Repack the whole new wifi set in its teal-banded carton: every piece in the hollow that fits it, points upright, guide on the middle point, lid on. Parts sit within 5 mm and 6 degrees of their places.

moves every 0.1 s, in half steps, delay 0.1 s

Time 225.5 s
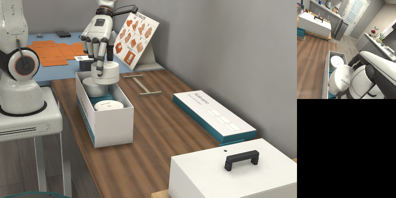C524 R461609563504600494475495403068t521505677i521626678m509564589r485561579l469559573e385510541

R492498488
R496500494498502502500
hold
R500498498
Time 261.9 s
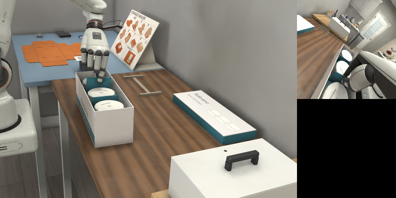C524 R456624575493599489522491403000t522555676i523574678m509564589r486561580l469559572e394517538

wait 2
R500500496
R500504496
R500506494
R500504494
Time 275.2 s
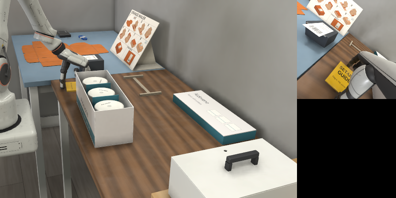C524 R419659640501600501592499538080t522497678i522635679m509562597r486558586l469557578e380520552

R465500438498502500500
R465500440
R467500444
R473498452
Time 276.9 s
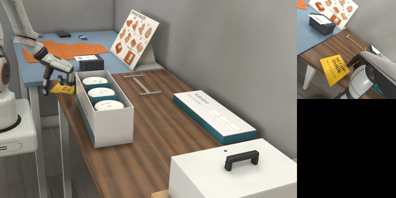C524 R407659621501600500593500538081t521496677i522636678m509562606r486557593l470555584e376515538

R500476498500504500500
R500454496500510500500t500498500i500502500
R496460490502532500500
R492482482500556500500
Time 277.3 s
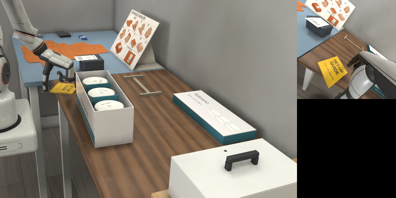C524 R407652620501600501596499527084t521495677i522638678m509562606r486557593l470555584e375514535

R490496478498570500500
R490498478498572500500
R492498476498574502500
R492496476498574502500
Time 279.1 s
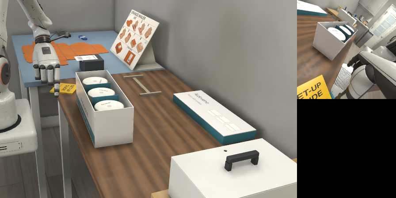C524 R401650608500600499537499407084t521494677i522638678m509562606r486557593l470555584e378523556

R496484542500522500500
R493476566500534500500
R491472582500544500500
R489470588500546502500
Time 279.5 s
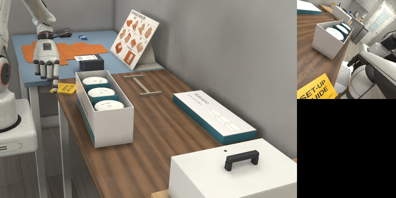C524 R400646619500600499519499402084t521494677i522638678m509562606r486557593l470555584e380529565

R489472586502546502500
R491478564502534500500
R494484542502522500500
R496490524504514500500
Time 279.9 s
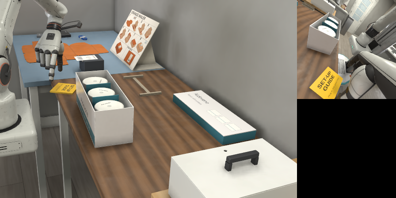C524 R398641635500600498490498401084t521494677i522638678m509562606r486557593l470555584e383539576

R500494510
R500496504502502502500
hold
hold
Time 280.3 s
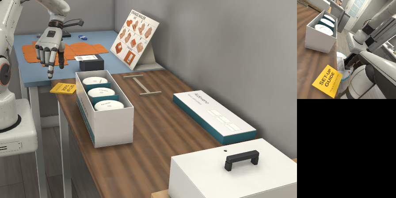C524 R398640638499600499485499401084t521494677i522638678m509562606r486557593l470555584e384540576

hold
hold
R500522498
R500548498
R500562498
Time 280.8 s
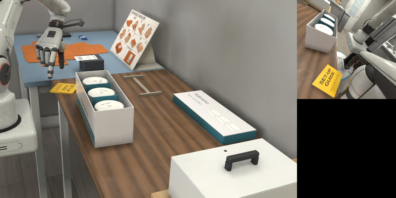C524 R398643638499600499485499401084t521494677i522638678m509562606r486557593l470555584e384541578

R498558500
R498548498502500500500
R500536498
R500526496
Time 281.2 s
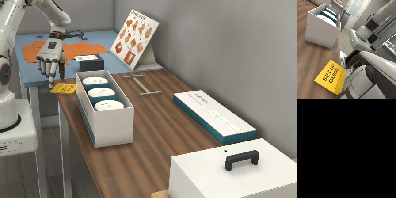C524 R398655638500600499485499401084t521494677i522638678m509562606r486557593l470555584e385545581

R500520496
R500508498
hold
hold
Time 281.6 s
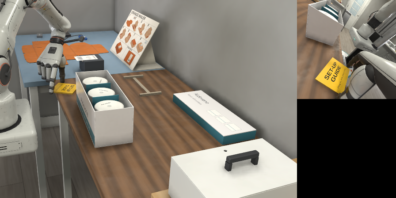C524 R398659638499600499485499401084t521495677i522638678m509562606r486557593l470555584e385546582

Rt500501500i500497500
Rt500507500i500492500
Rt500510500i500489500
Rt500510500i500496500
R500500498t500503500i500496500
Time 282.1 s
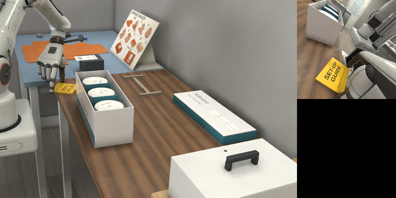C524 R398659638499600500485499401073t521501677i522629678m509562606r486557593l470555584e385546582

Rt500501500m500500499
Rt500503501i500493501m500499495r500500496l501501497
Rl501501496
Rt500506500i500494500m500500495r500500496
Rt500506500m500500495r500500496l501501496
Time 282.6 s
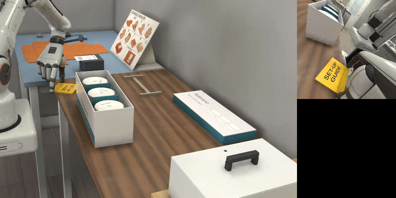C524 R398659638499600500485500401072t521501677i521628679m509561601r486557590l470556581e385546582

Rr500500496
R498500496500498500500m500500496r500501496l500501497
R494500488500484500500m500501496r500501497l500501497
R490500478498466500500
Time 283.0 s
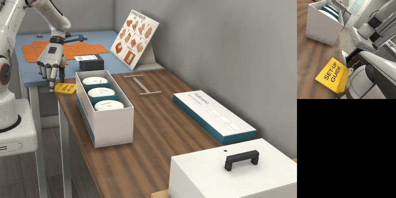C524 R398659638499600500487500401072t522501677i521628678m509562595r486558585l470557577e384545581

R484498468498450500500m500501498r499502498
R480498464500442500500
R484498468500452498500
R490498478498468498500
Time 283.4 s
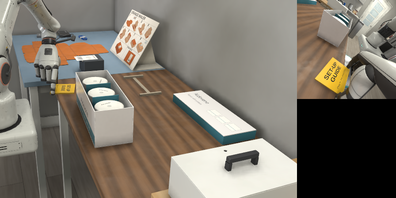C524 R394659631499600500523501403073t522501677i521627678m509563593r486560583l470558575e377538575

R494498486498478500500
R494496490498486500500t499505501i500496501
Rt500501500i500499500
Rt500499500i500501500l500500501
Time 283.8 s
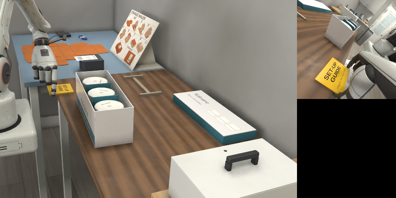C524 R393659629499600499537500407073t521502677i521628678m509563593r486560583l470558575e375536573

Rt500498500l500500501
Rt500498500i500502500l501500500
Rt500497500i500503500l501500499
Rt500495500i500508500m500499504r500499502l500499502
Rt500497500i500506500m500499508r500500504
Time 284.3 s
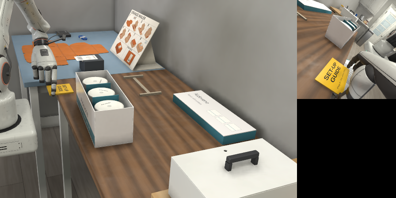C524 R393659629500600499537499407078t521498677i521631678m509563593r486560583l469558575e375536573

Rt501500500m500500508r500501505
Rt500502500m500500507r500501505l501500502
Rt500501500m500500505r500500503l501500502
Rr500500503l501500502
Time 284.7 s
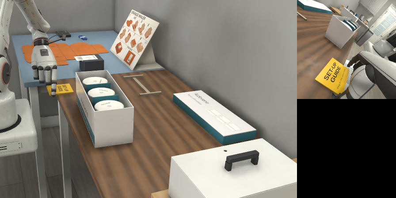C524 R393659629500600499537499407081t521497677i521636678m509562603r486560589l469557579e375536573

Rr500499502l500500502
Rl500500502
Rr500499501l500500502
R500500498r500499501l501500502
R500504500r500499501
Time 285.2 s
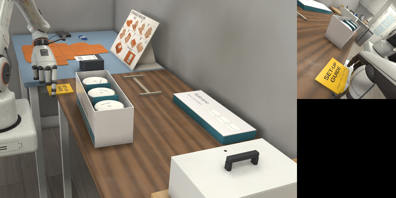C524 R393659629500600499537499407081t521497677i521636678m509562605r486559592l469557582e375536573

R500508500t500502500i500497500r500498502l501499502
Rt500508500i500491500
Rt500501500i500499500
Rt500505501i500495501m500500499r500500499l500500499
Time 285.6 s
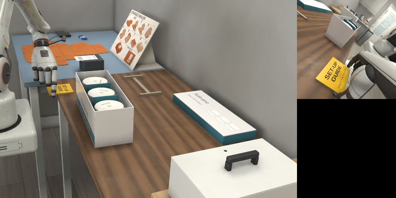C524 R393660629500600499537499407074t522501677i521631678m509562605r486557594l470556584e375537574

Rt500510501i501490501m500500495r500500496l500500496
Rt500517501i501483501r500500496l501501496
Rm500500495r500500496l501501496
R500500498500502498500m500500496r500500496l501501497
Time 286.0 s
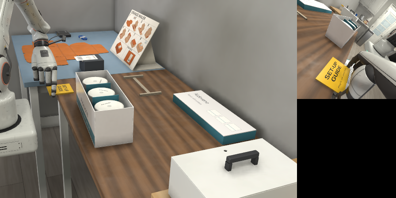C524 R393660629500600499537499407071t521503677i521629679m509562600r486557590l470557580e375536574

Rm500500496r500501496l501501497
R500500498500500500500t501514500m500500496r500501496l500501497
Rm500500496r500501496l500501497
R502496498m500500496r500501496l500501497
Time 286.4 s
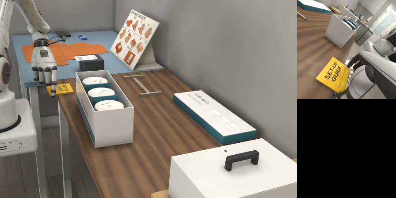C524 R393660629500600499536499407071t521503677i521629678m509562594r486558584l470558576e375537574

R504486500m500500496r500501496l500501497
R512472504
R532464512m500501497r499502498l500501498
R554458521
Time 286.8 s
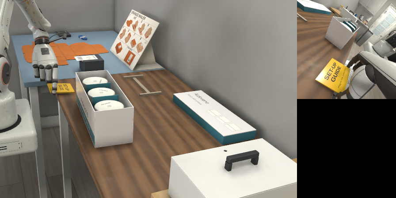C524 R396655631500600499537499407071t521503677i521629678m509563590r486559581l469559573e376536573

R560450519
R554438513t501514501m500501500r500502499
R538420498
R522408482500500500500
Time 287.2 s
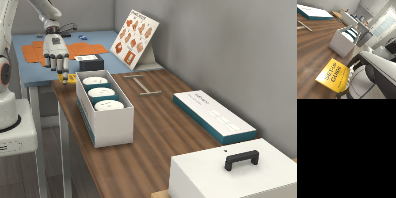C524 R408642633499600499536499407072t521503677i521629679m509564589r486561579l469560572e381533570

R518404468
R522414458498502500500
R531426444496502502500
R539440430496502504500
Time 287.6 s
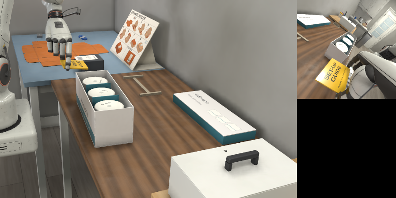C524 R413623625497600499536500407072t521503677i521629679m509564589r486561579l469560572e382524558

R545458420496502504500
R549474413496502504500
R551488409496502504500
R551496411496502504500
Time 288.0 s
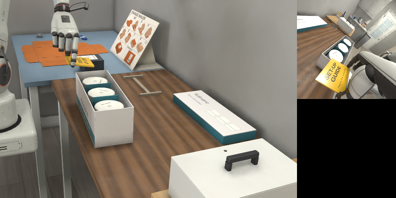C524 R423616607493600498535501406072t521503677i521629679m509564589r486561579l469560572e384517543

R549500411494502506500
R553500409494502506500
R551500411496502504500
R551500411496502504500t502515501
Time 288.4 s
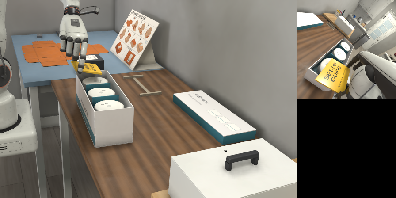C524 R434616588488599497533501406072t521503677i521629679m509564589r486561579l469560572e385513532

R551500409494500504500
R553500407494500504500
R551500411496502504500
R549500415496502502500
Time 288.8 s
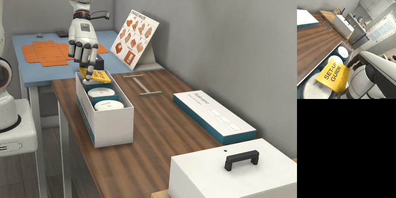C524 R445616568483599495533501405072t523503677i521629678m509564589r486561579l469560572e384512524

R537500432496502502500
R525500454
R512502474496500500500
R506500486
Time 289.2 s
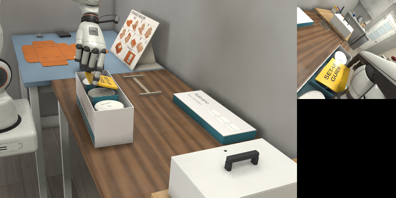C524 R451616558481598494532501405072t523503677i521629678m509564589r486561579l469560572e384511521

hold
R502500496
hold
Rt499514500
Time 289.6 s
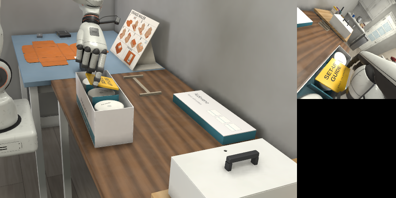C524 R451616557482598493532500405072t523503677i521629678m509564589r486561579l469560572e384511521

hold
R498498498
hold
hold
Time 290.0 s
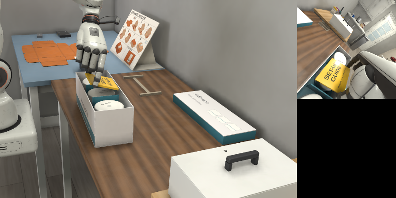C524 R451616557482598493532499405072t522503677i521629678m509564589r486561579l469560572e384511521

hold
R498508498502500492500
R494516500504500486500
R492522500504498486500
R496522500504498490500
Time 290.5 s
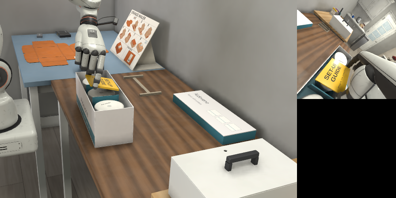C524 R451619557488599495532499405072t522503677i521629678m509564589r486561579l469560572e382511519

R498520498
R500516498
R500514498
R500512498t501511501i500489501
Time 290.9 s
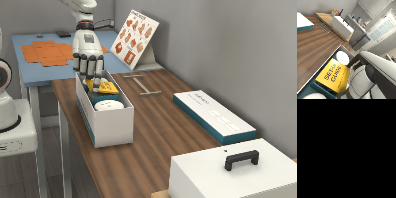C524 R451624557491600496533499405072t522503677i521629678m509564589r486561579l469560572e382511520

R500506498t500504500i500496500
Rt500499500i500501500
Rt500499500i500501500
Rt500498500i500502500
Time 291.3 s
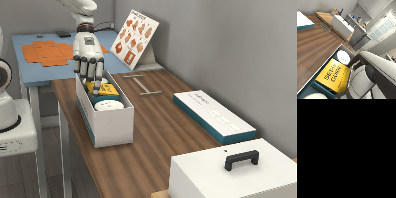C524 R451625557491600496533499405075t522501677i521631678m509564589r486561579l469560572e383511520

Rt500498500i500502500
Rt500497500i500503500
Rm500498507r500499502l500499502
Ri500502500m500497510r500497509l501497508
